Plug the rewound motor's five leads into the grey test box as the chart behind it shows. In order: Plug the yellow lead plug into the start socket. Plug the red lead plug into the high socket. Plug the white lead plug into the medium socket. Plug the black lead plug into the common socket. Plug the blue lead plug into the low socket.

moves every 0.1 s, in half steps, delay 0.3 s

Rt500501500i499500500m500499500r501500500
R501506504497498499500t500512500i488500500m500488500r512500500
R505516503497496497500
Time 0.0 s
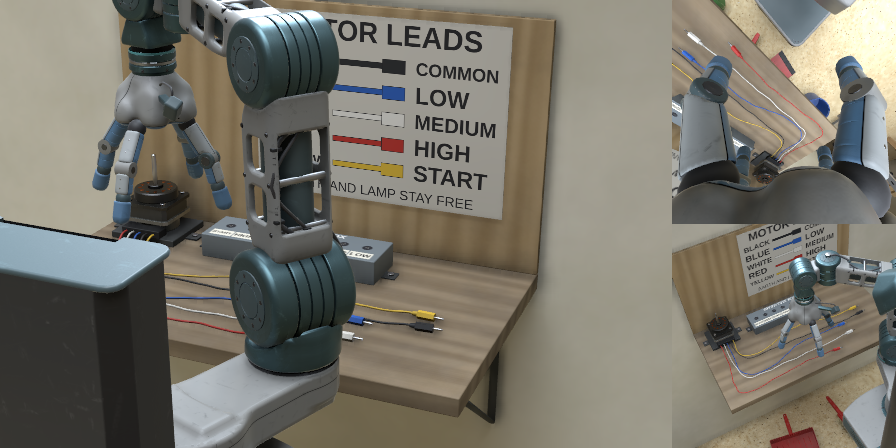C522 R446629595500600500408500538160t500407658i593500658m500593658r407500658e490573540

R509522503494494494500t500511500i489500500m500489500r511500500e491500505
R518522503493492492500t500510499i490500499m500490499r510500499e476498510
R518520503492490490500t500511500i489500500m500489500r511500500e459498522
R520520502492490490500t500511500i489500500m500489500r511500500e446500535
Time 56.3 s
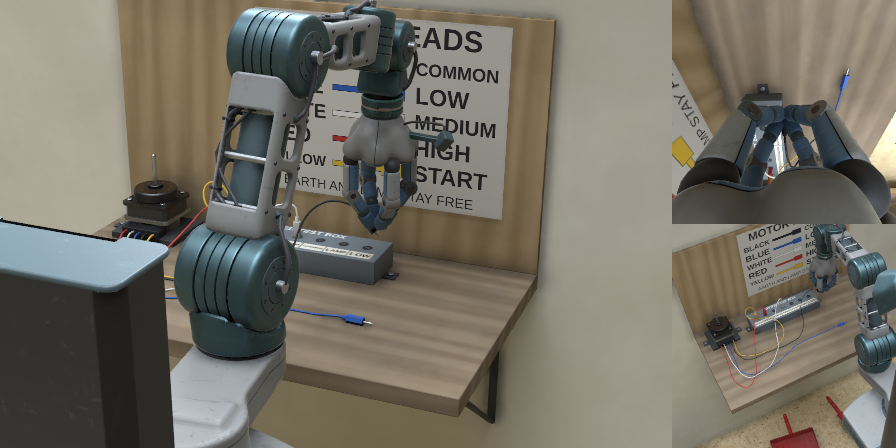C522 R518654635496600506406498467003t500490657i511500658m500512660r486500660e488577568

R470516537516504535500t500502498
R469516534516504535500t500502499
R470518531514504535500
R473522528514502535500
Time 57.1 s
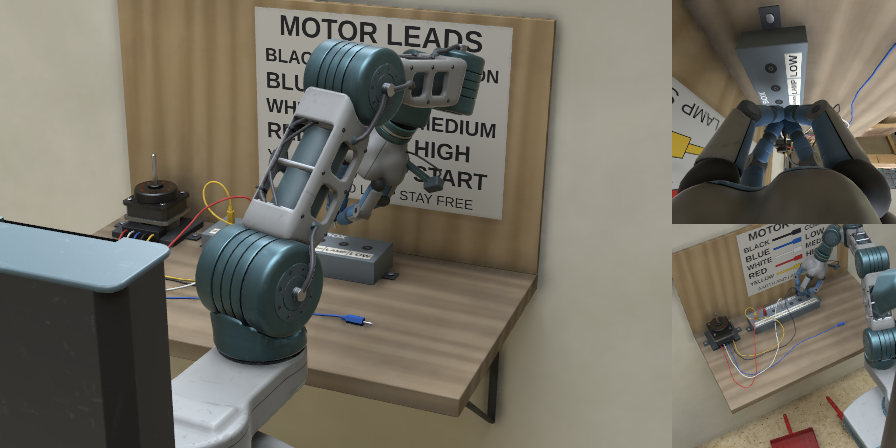C522 R506658651454585526413464466003t500490657i511500657m500512660r486500660e510588577

R490520508506502513500
R492510503
R498504501
R502502499501500502500
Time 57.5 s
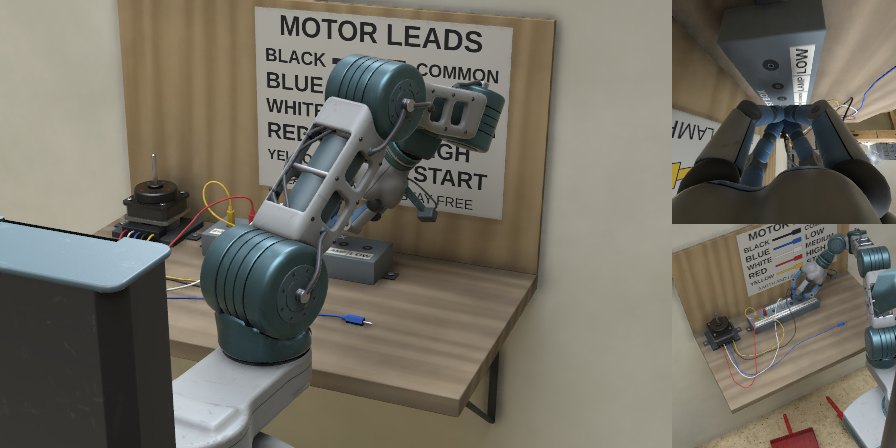C522 R502663654441574533420452465003t500490657i511500657m500512660r486500660e516594579

hold
R500500500
hold
hold
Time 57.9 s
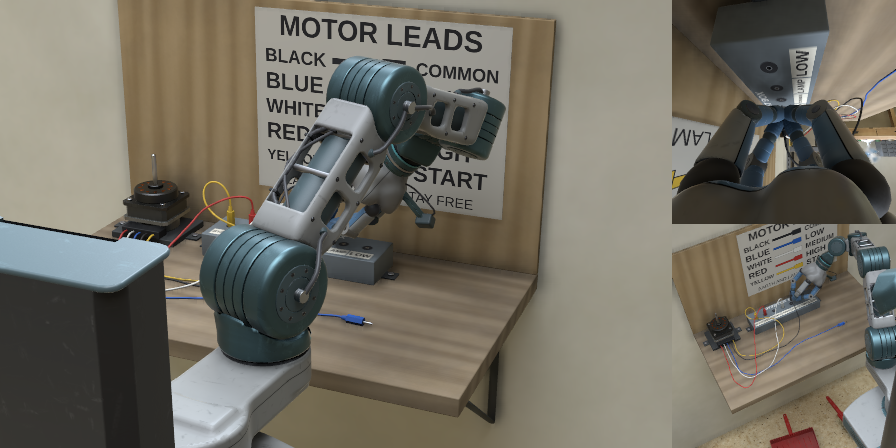C522 R502664654440572534421451464003t500490657i511500657m500512660r486500660e517594579

hold
R498500501
hold
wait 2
R500500500498500501500
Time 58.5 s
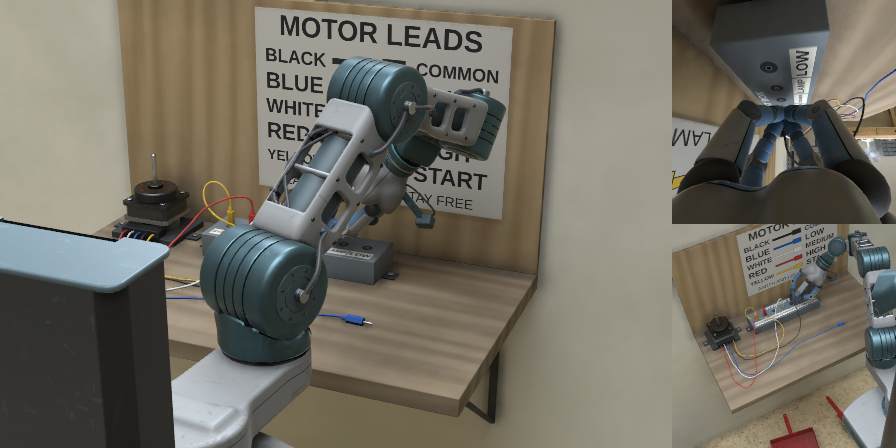C522 R502664654440572534421451464003t500490657i511500657m500512660r486500660e517594579

R503504501493500504500
R504508505487500506500
R504510505487500506500
R501510502
R500508500
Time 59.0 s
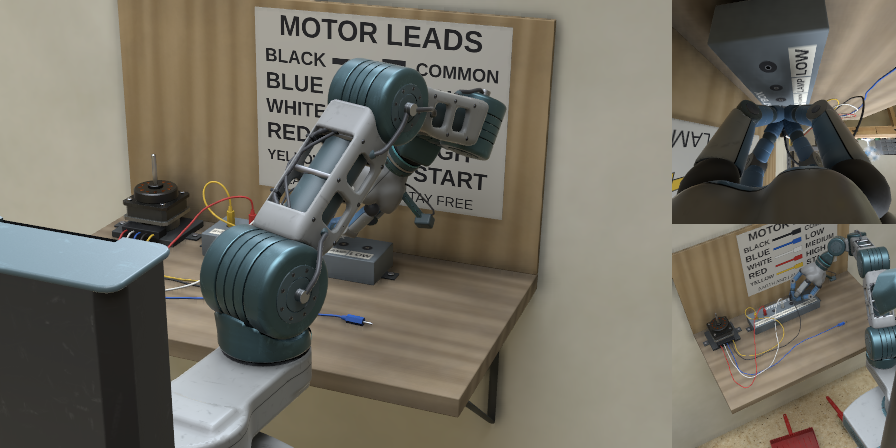C522 R502664654439572533421449465003t500490657i511500657m500512660r486500660e518596580

R500508500
R500508500
R500506500e504496494
R500506500
